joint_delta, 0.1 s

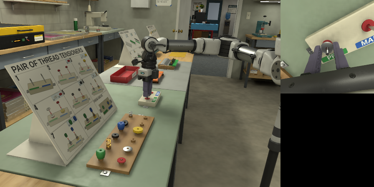R joints 85 93 -88 95 -87 91 -138, 669 -329 49, 1 0 -100, -54 -84 0, 25. Torso joints 562. Camera 781 711 399, -7 -94 -32, -100 7 3

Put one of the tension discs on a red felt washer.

R500496495501495496500494
